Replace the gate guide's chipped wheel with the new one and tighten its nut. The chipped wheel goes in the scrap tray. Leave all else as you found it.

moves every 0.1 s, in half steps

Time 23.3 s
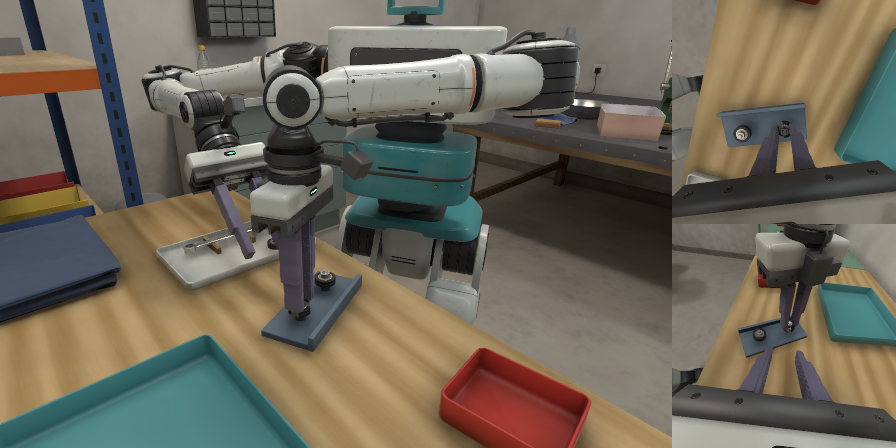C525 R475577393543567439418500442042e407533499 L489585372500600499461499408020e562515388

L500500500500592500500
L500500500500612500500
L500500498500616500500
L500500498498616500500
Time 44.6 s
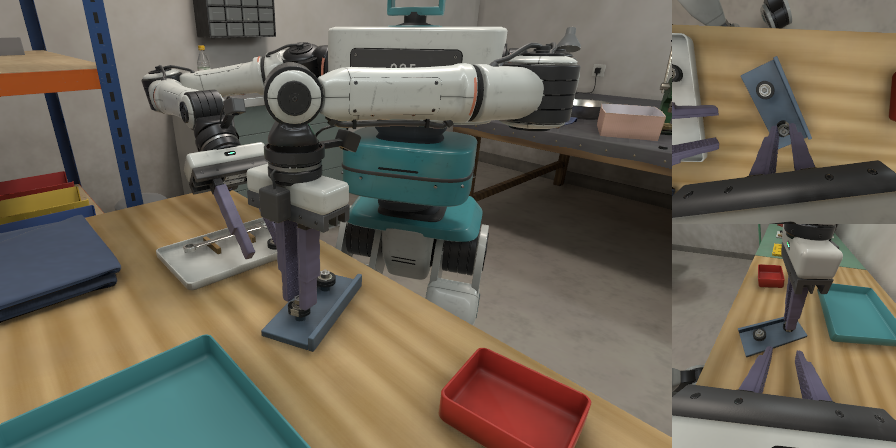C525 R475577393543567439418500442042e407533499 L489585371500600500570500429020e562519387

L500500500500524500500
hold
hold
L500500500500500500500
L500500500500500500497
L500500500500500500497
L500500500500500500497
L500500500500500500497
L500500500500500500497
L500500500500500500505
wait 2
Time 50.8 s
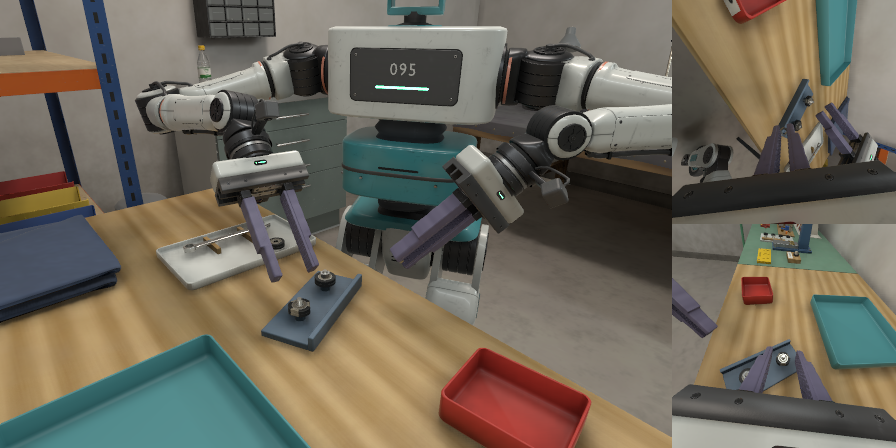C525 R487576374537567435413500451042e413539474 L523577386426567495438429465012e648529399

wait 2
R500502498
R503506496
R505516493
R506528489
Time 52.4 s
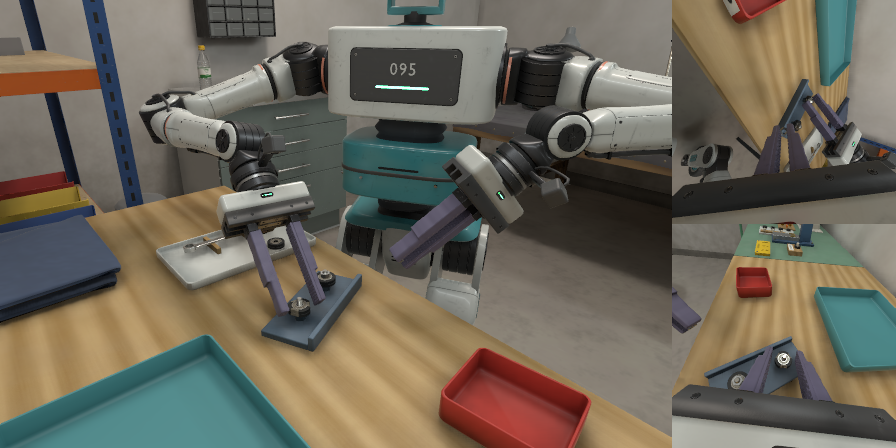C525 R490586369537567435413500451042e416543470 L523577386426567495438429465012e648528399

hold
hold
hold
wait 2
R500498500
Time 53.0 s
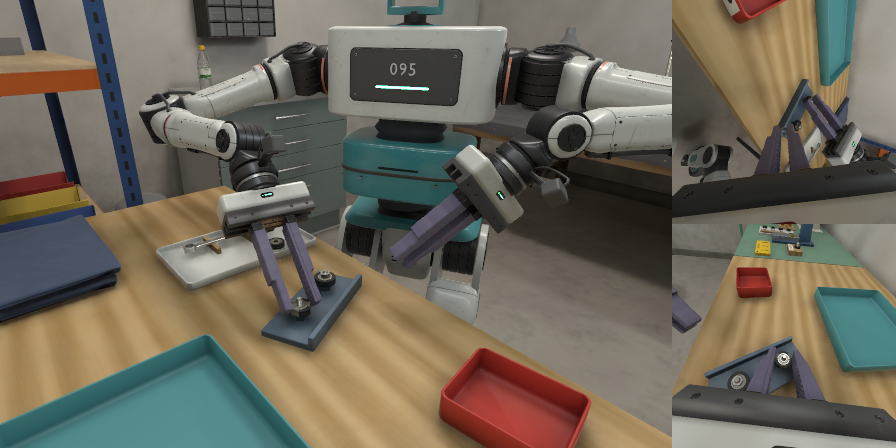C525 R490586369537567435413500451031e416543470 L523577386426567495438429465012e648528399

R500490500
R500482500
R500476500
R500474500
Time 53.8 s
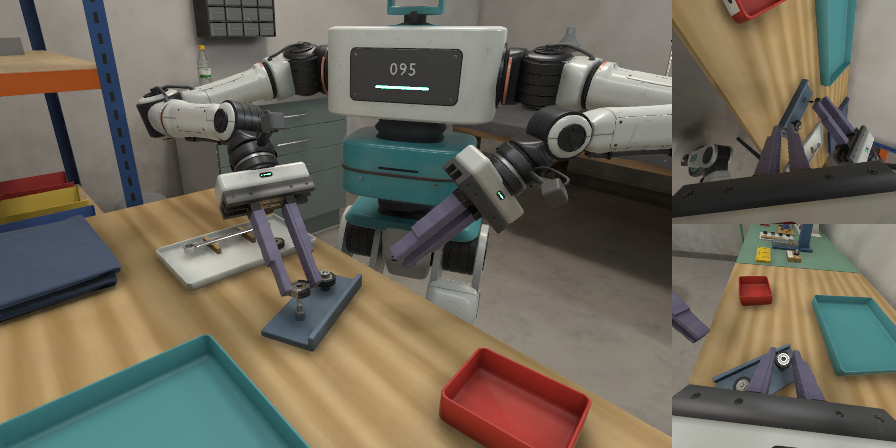C525 R490579370537567435413500451031e416540469 L523577386426567495438429465012e648528399

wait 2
R500500498
R507498495
R522492483500498500500
R540486469500496500500
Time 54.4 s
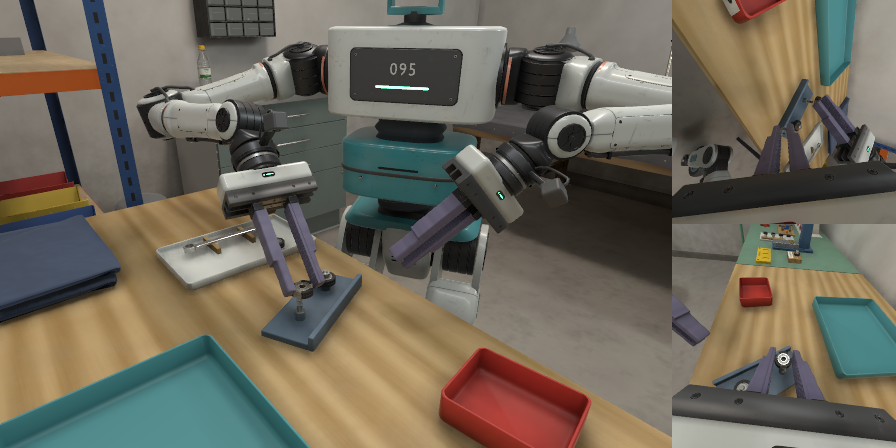C525 R492578368537567436413500450031e417540467 L523577386426567495438429465012e648528399

R567478452500494500500
R589474437498492500500e556490411
R601478427498492500500e574488403
R605486423500492500500e585490406
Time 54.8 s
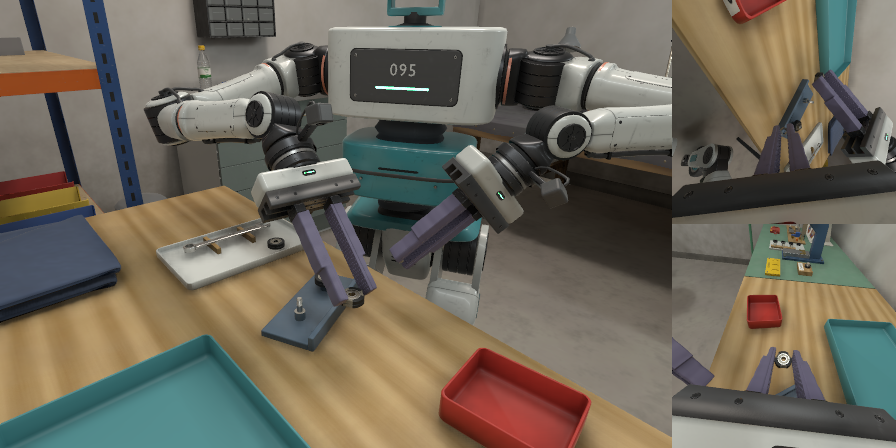C525 R509573355541567438416500445031e429539449 L523577386426567495438430465012e648529399

R607496424500490500500e594494416
R607506424498490500500e601496425
R605514423498492500500
R599522426498492500500
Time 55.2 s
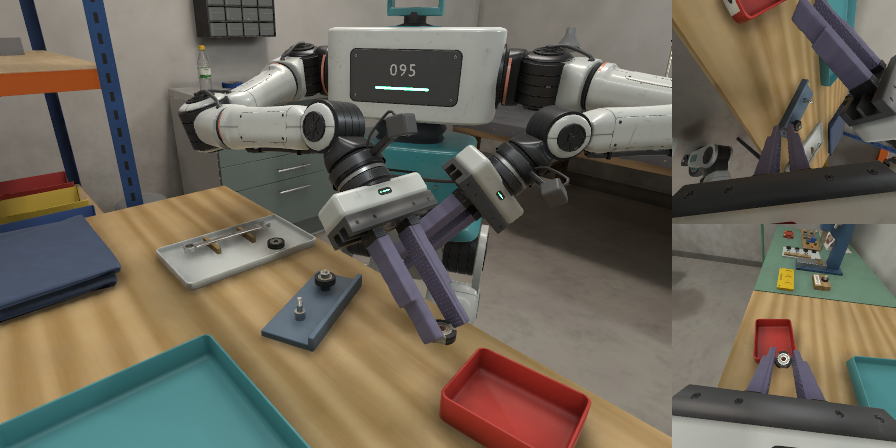C525 R533574339545568441420500439031e451537432 L523577386426567495438430465012e648529399

R583522440498494500500 L500500500
R560520456498496500500
R536512473
R516506486
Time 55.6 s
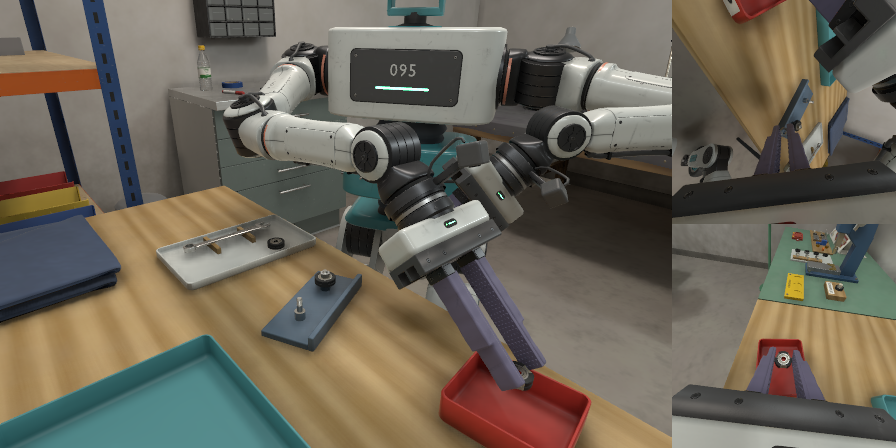C525 R547578329547567443423500436031e469538426 L523577386426567495438429465012e648529399

hold
hold
hold
hold
R500504500
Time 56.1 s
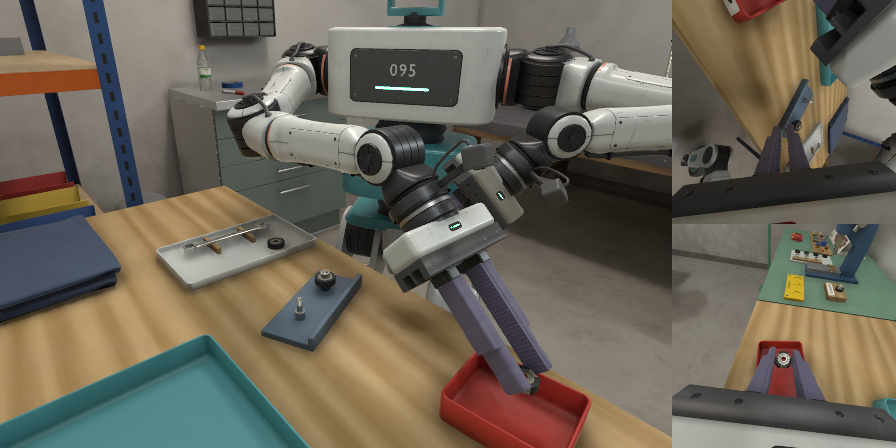C525 R548578328547567443423500437031e470538426 L523577386426567495438429465012e648529399

R498508500
R496522499500498500500
R494536497
R494544497
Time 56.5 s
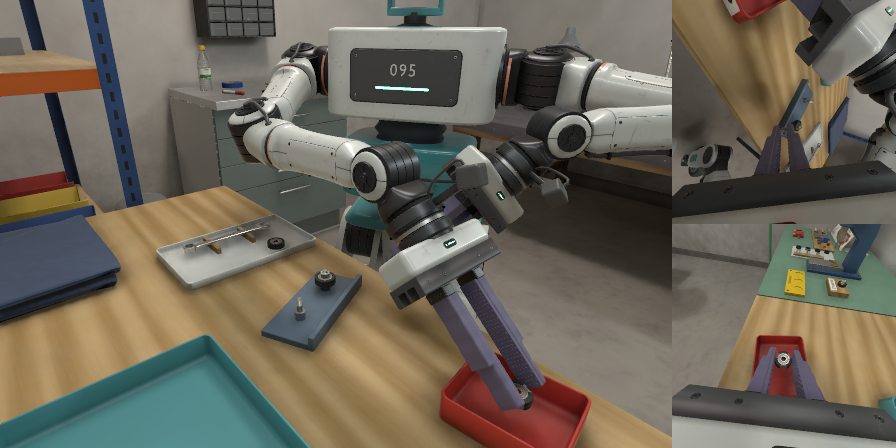C525 R547584328548567443423500436031e470540427 L523577386426567495438429465012e648529399

R496544497
R498534500
R500520500
R500510500
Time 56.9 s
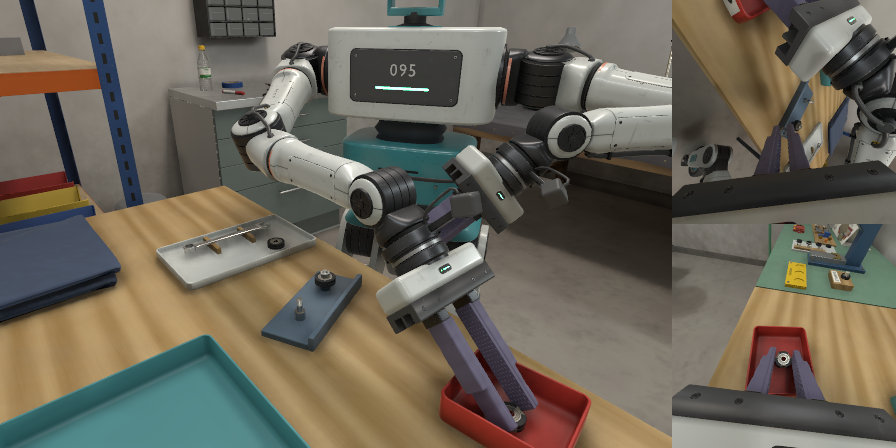C525 R546590328548567443423500436031e470544428 L523577386426567495438429465012e648529399

R500504500
hold
hold
R500502500500500500510
R500502500500500500508
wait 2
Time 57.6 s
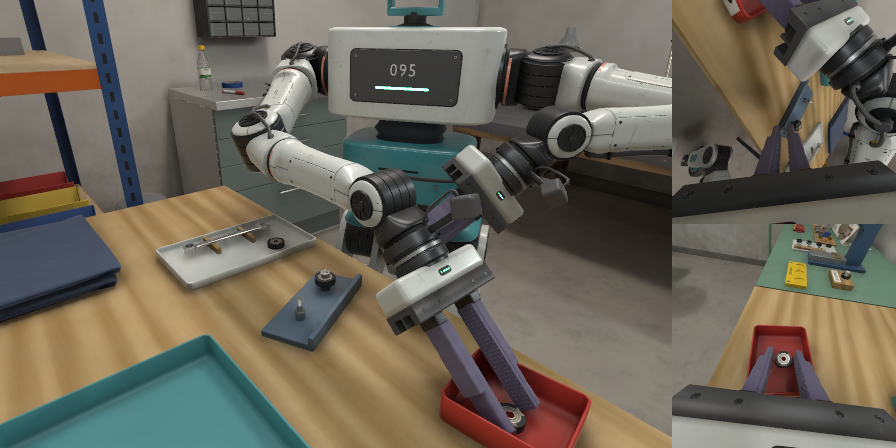C525 R546591328548567443423500436039e471544428 L523577386426567495438429465012e648529399

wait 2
R500500500
R500496500
R500486500
R500470500
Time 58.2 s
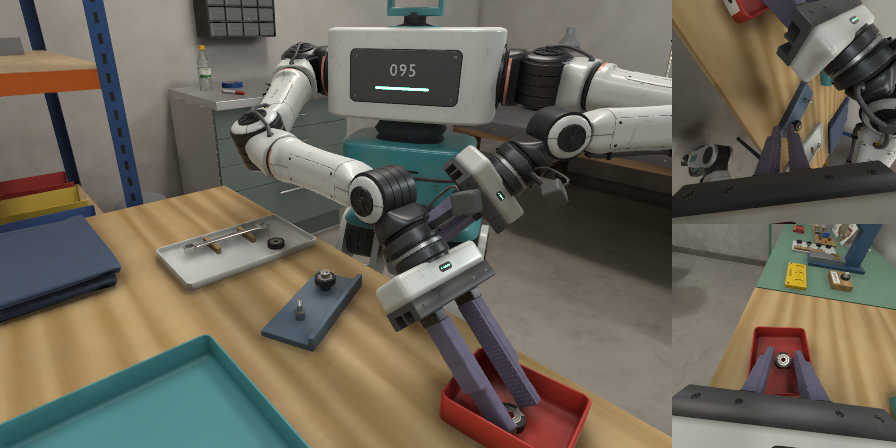C525 R546589328548567443423500436039e470543427 L523577386426567495438429465012e648529399

R496458503
R491452509
R473456525500498500500
R447470549500496500500
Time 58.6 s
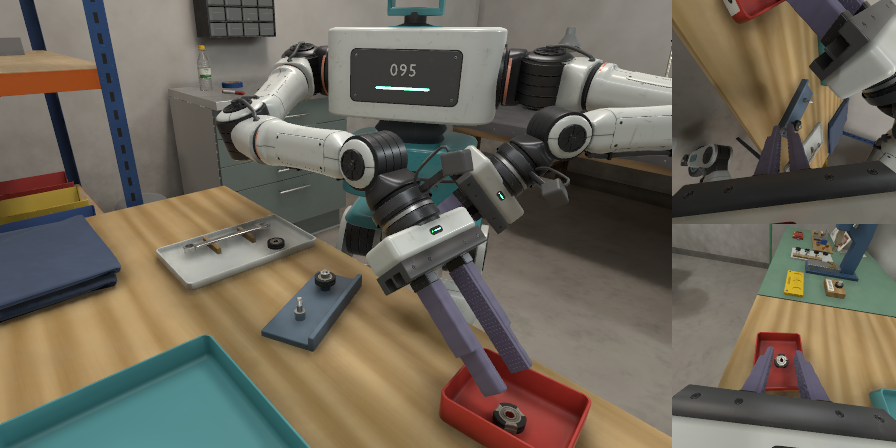C525 R542579332548567443424500435039e465539428 L523577386426567495438429465012e648529399

R424482573500496500500
R412490587500494500500
R409496593502494500500
R408498597502494500500
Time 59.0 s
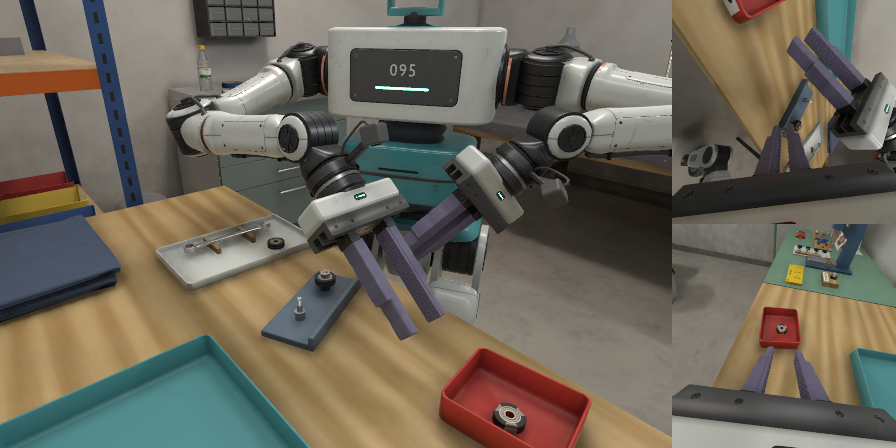C525 R523577350550567444426499433039e440541439 L523577386426567495438429465012e648529399

R410498599502494500503
R414500601502494500500
R417502606502494500500
R419502608502494500500
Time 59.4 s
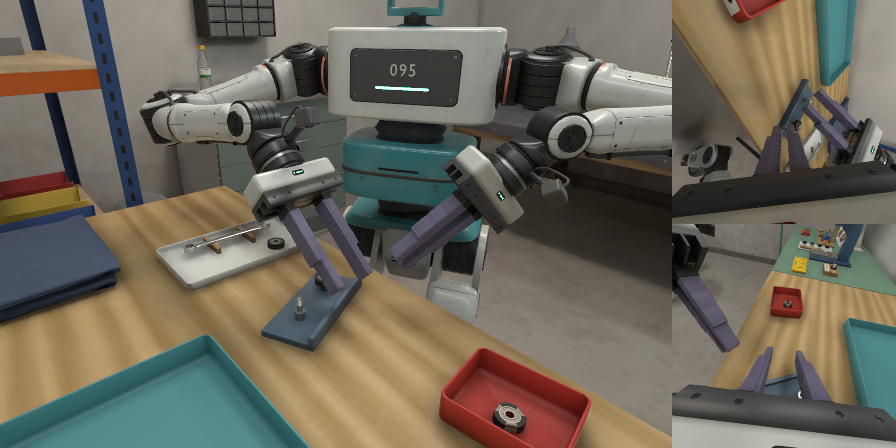C525 R504577372551567446428499430042e421541460 L523577386426567495438429465012e648529399

R423504611502494498500e437482623
R427506611502494498500
R430508614502492500500
R434508616500492500500
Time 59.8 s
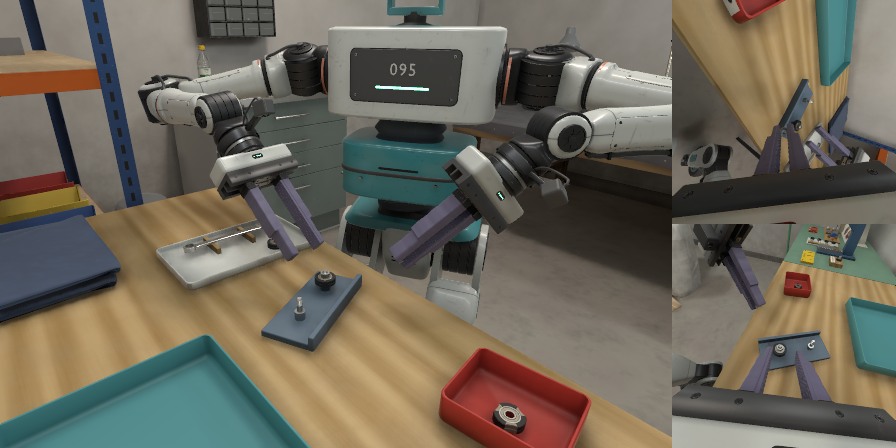C525 R488578396554567449431500427042e409537488 L523577386426567495438429465012e648529399

R438508619500494500503
R440510619502494500500
R444510616502494500500
R447510606500494500500
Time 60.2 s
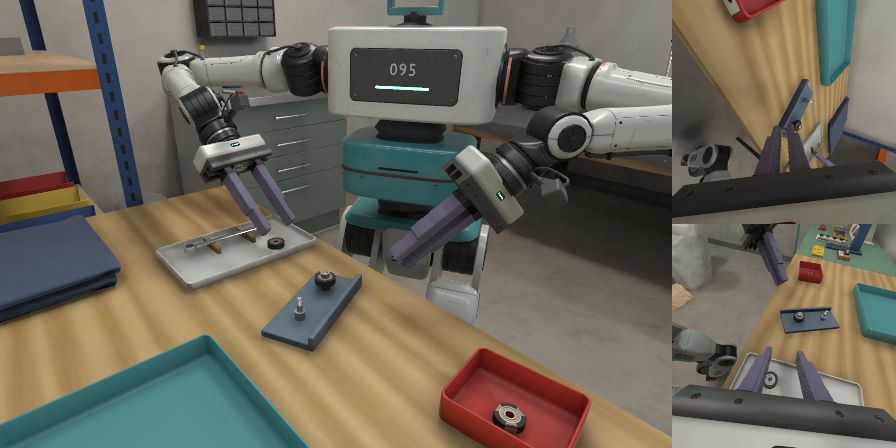C525 R475579421555567451434500425045e409526520 L523577386426567495438429465012e648529399

R461508582
R477504549
R489502523
hold
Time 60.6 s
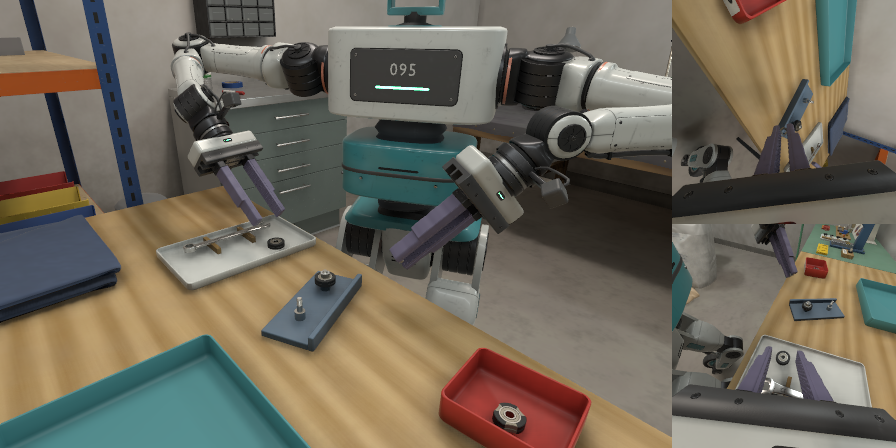C525 R471580431556567451435499424045e414517534 L523577386426567495438429465012e648529399

hold
R500500500500498500500
hold
hold
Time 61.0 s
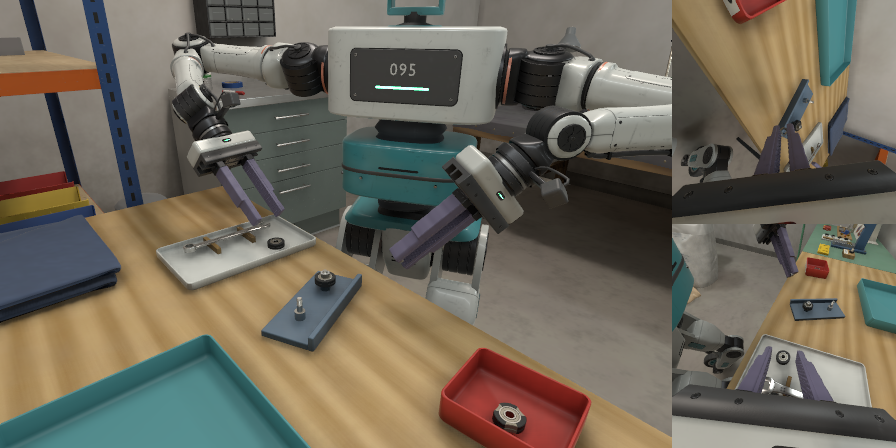C525 R471580431556567452435499424045e414517534 L523577386426567495438429465012e648529399

R500502498500498500500
R503506496502492500500
R507516493502482498500
R510526485500476498500
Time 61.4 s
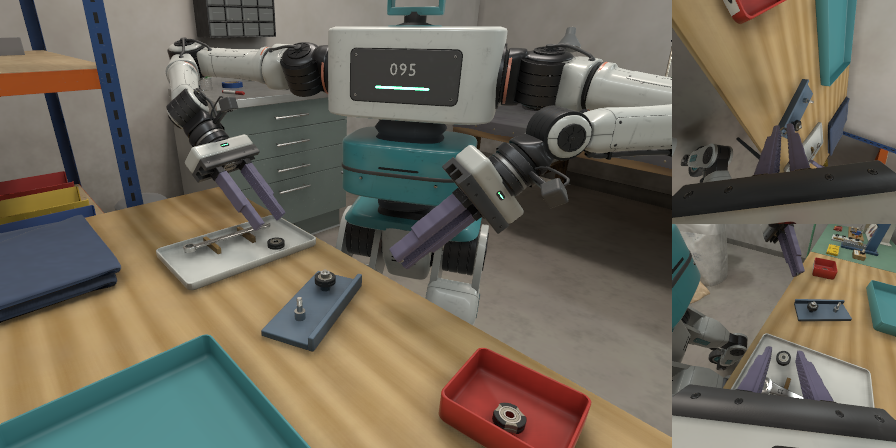C525 R472583429561567458443501418045e412520530 L523577386426567495438429465012e648529399

R514536486500480500500
R516538488500488500500
R513532492500494500500
R509522495
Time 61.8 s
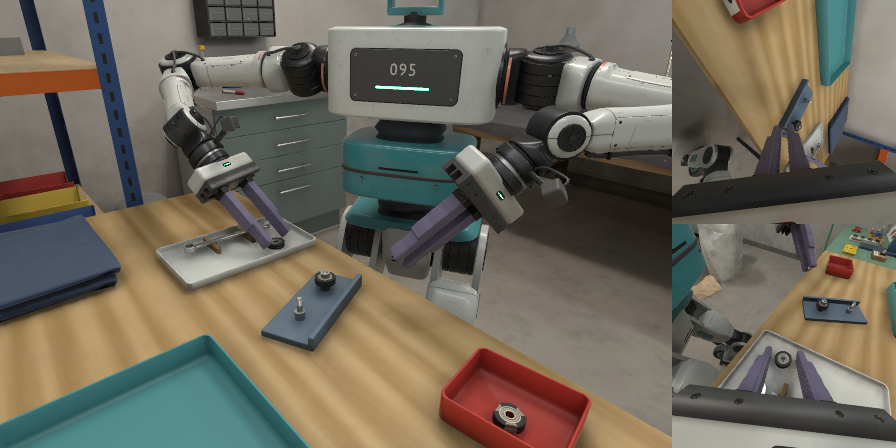C525 R475590427565566463450501413045e409526522 L523577386426567495438429465012e648529399

R504512499
hold
hold
R500500500500500500478
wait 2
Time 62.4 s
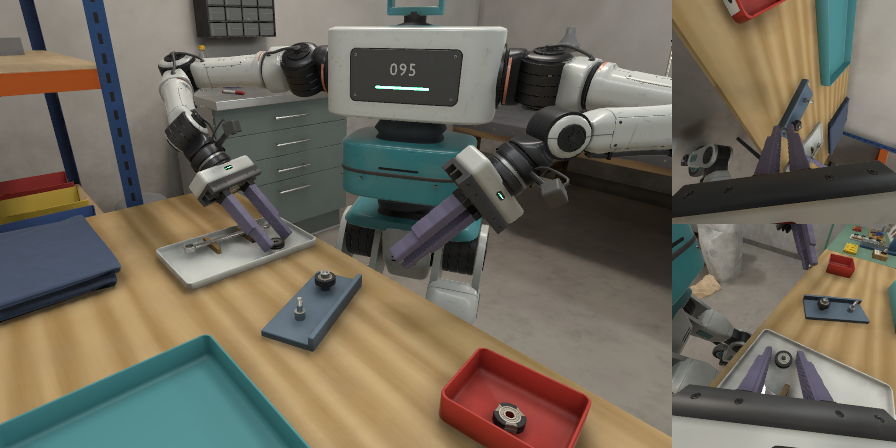C525 R475591427565567463450500413045e409527521 L523577386426567495438429465012e648529399

hold
hold
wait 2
R500498500
R500494500
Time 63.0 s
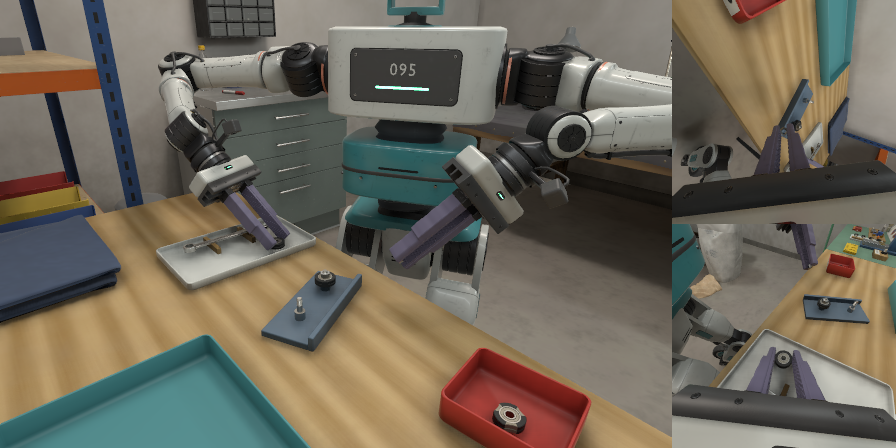C525 R475591427565567463450501413031e409527521 L523577386426567495438429465012e648529399

R500478500
R500464500
R500456500
R500456498
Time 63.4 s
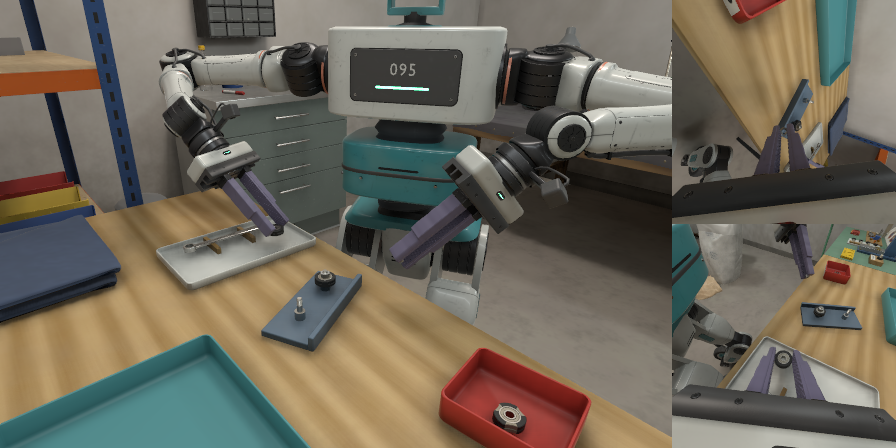C525 R475583427564567463450500414031e410525523 L523577386426567495438429465012e648529399

R500470500500500500500
R500484500
hold
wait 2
R500500498
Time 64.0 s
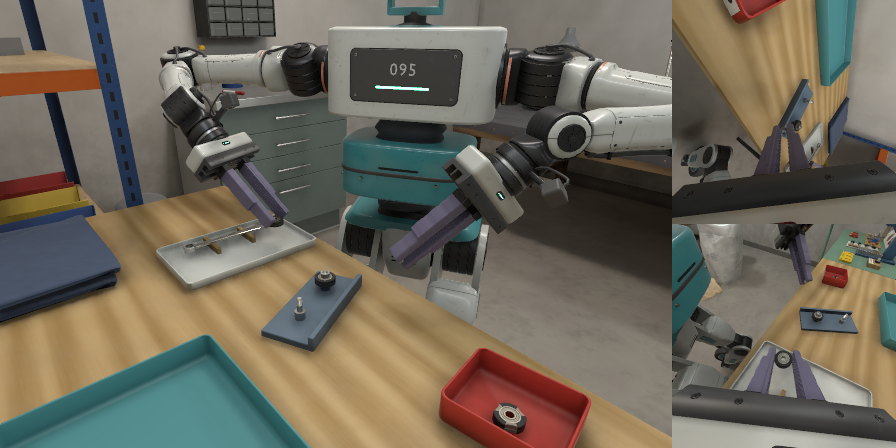C525 R475580427565567463450500414031e410524523 L523577386426567495438429465012e648529399

R501498494500502500500
R505492480500506500500
R509486461502510502500
R517480436502516502500
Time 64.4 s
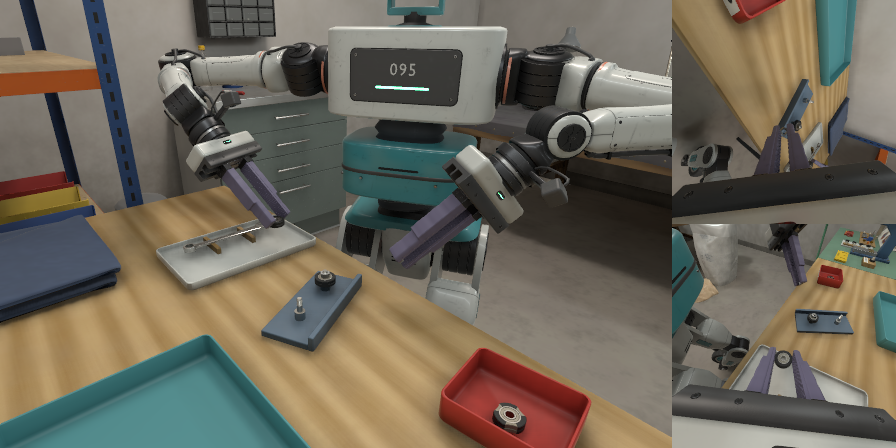C525 R476578423563567461446501416031e409526520 L523577386426567495438429465012e648529399

R522474412502524502500e486526421
R526472395502528502500e489524398
R528474385500530502500
R528482381498532502500
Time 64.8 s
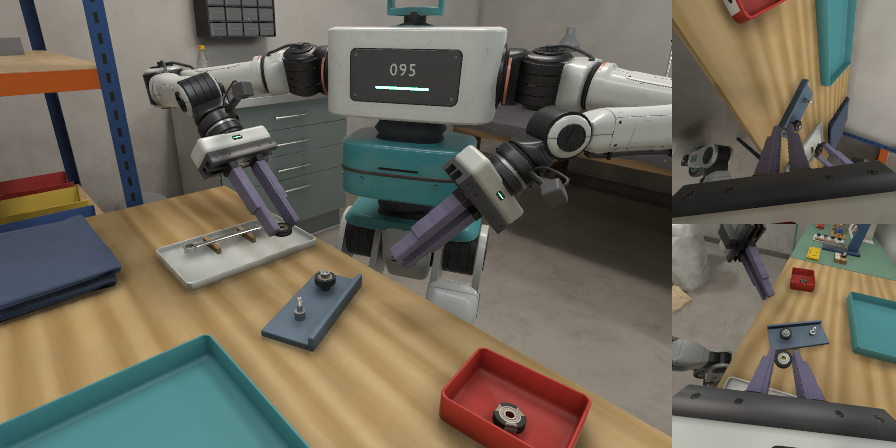C525 R482573401553569451431501427031e407532498 L523577386426567495438429465012e648529399

R528488383498534500500
R527494389496532499500
R524498398496528499500
R517502421496522497500
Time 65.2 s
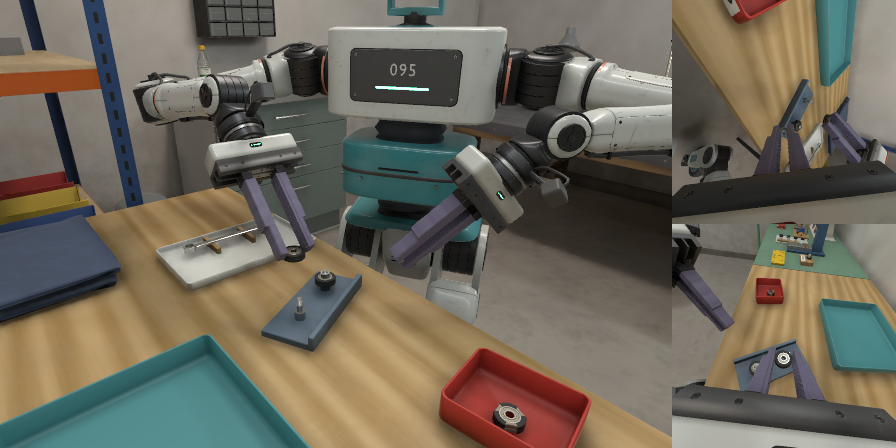C525 R488571377541568439417500444031e412536475 L523577386426567495438429465012e648529399

R511504447496516497500
R506504473
R501502490
hold
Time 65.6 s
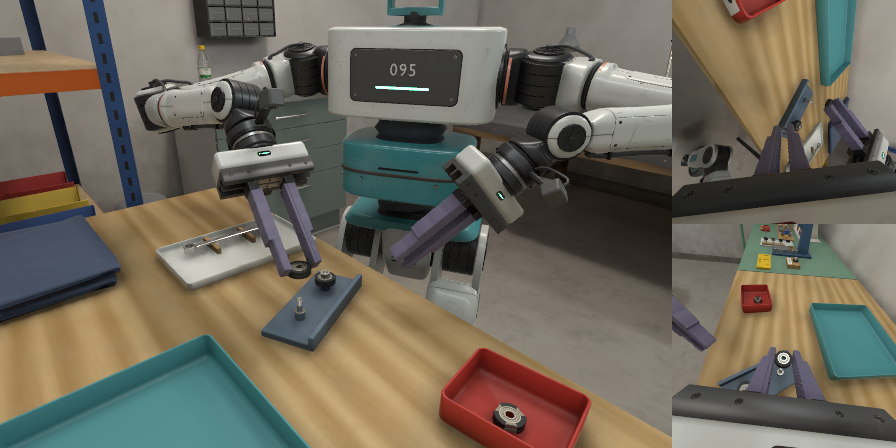C525 R490571369537567435413500450031e415537468 L523577386426567495438429465012e648529399

hold
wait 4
R500502502
R500508502
R500520500
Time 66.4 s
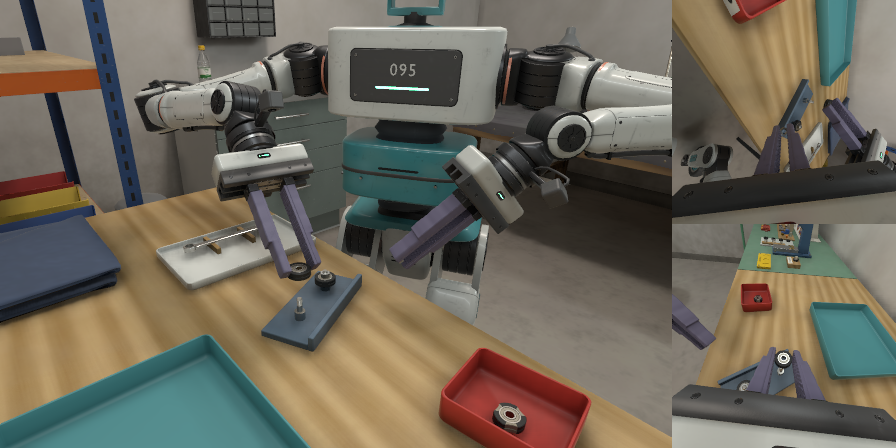C525 R490572370537567435413500450031e415538469 L523577386426567495438429465012e648529399

R498534500e499508506
R498540500500502500500
R498538502
R500526502
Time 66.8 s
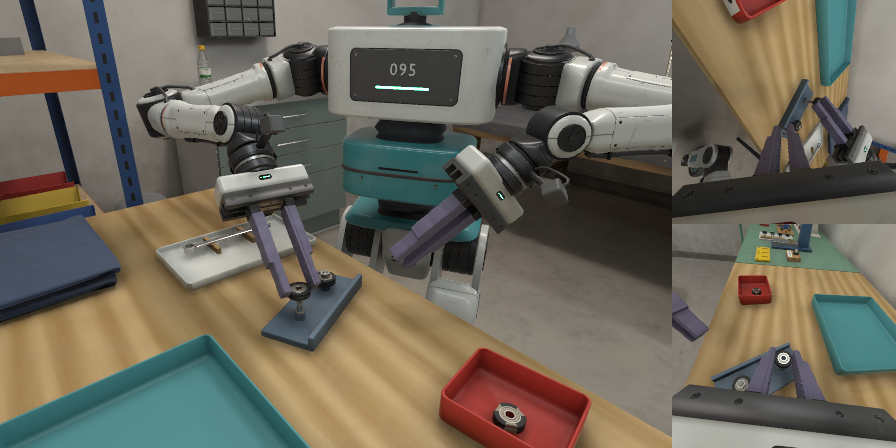C525 R489580370537567435413500451031e415540470 L523577386426567495438429465012e648529399

R500512500
hold
hold
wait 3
R500502500502498500500
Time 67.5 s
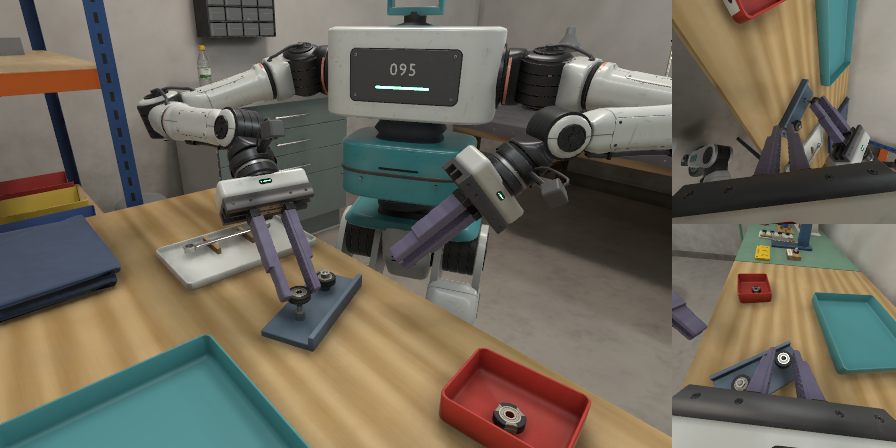C525 R489581370537567435413500451031e415541470 L523577386426567495438429465012e648529399

R500506500
R500510500
R502512500
R500512500
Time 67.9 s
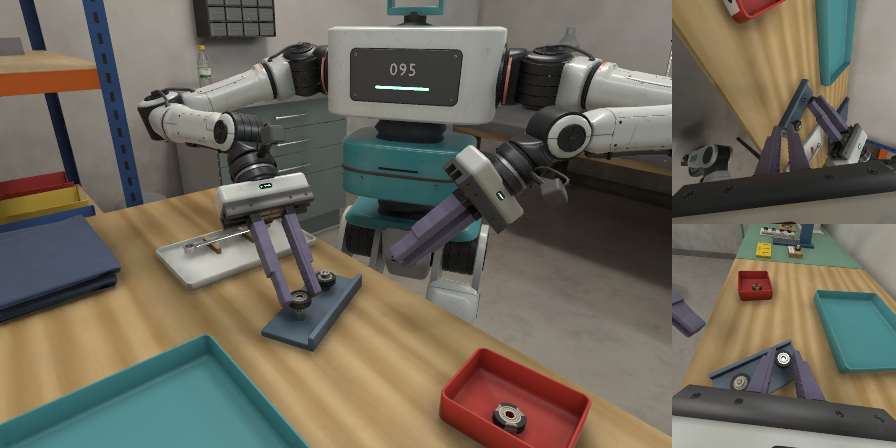C525 R489583370537567436413500450031e416542470 L523577386426567495438429465012e648529399

R500512500
R500512502
R500510500
R500510500
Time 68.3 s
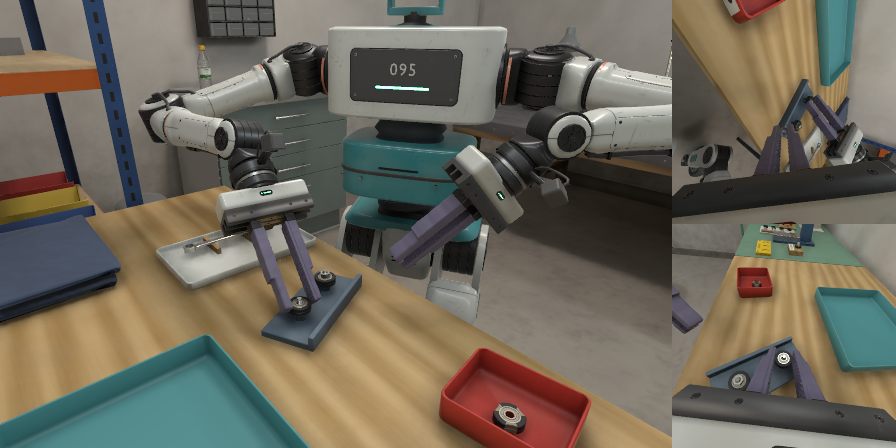C525 R489586370537567436413500450031e416543470 L523577386426567495438429465012e648529399

hold
R500502500
hold
hold
R500502500500500500514
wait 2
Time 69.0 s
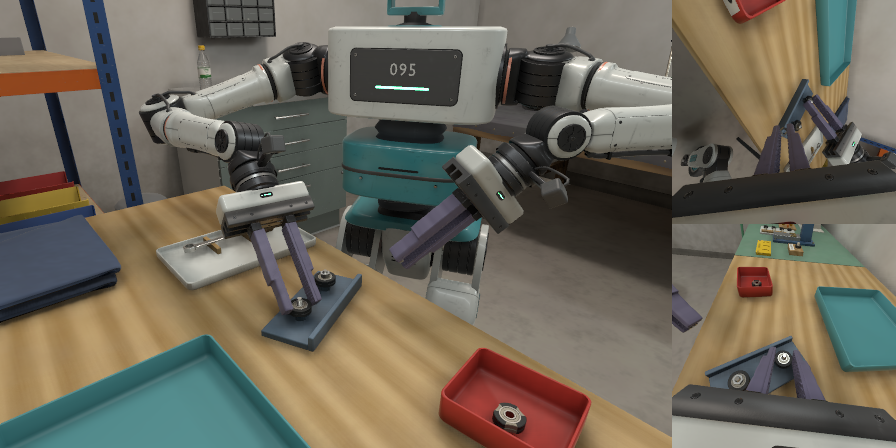C525 R489586370537567436413500450035e416543470 L523577386426567495438429465012e648529399

hold
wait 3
R500498500
R498492502
R495482507 L496500499500500498500
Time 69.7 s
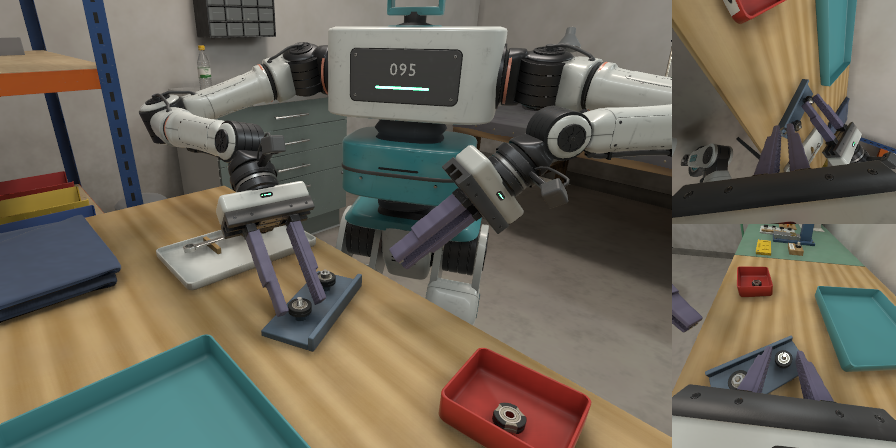C525 R489586370537567436413500450045e416543470 L523577386426567495438429465012e648529399

R492474513 L485498494501500490500
R489468521 L462494483501500476500
R479470534500498500500 L441492474503500462500e375462421
R464480558500492500500e473472565 L424494468503498450500e331446419
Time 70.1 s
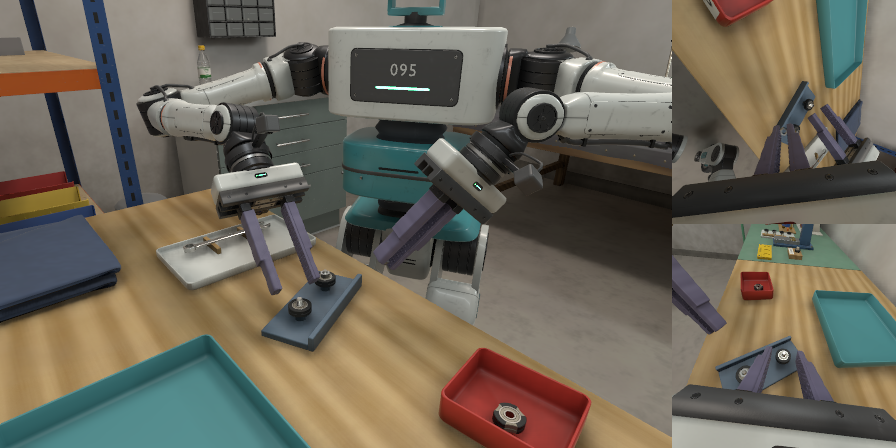C525 R487580375537567436413500450045e413540475 L516576383438578497428441464012e632525388

R454486573500490500500 L418496465501498444500
R457490567500490500500 L423500470501500446500
R466498558500492498500 L431508471500500452500
R474498547500494498500 L435510471502498456500
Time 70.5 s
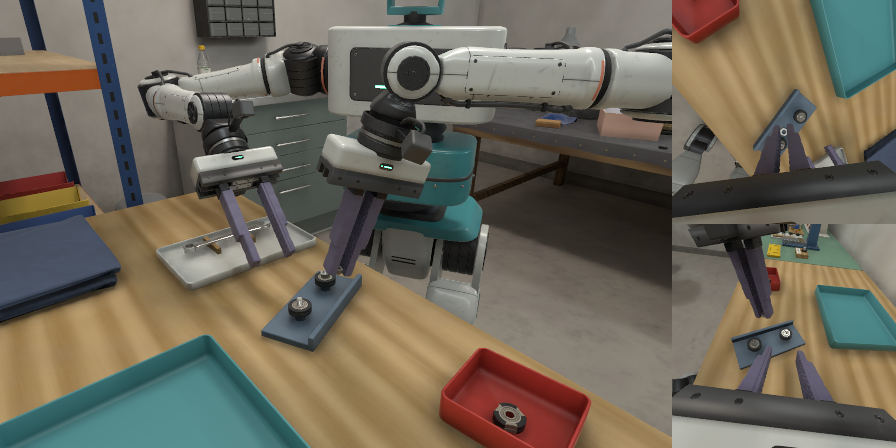C525 R477577389541567438417500444045e408534493 L499576376474597499411475463012e592514380

R482500530 L441512476501500460500
R492500513502498500500 L448514479500500468500
R497500504 L468512486499500480500
R500500500500498500500 L485506492497500492500
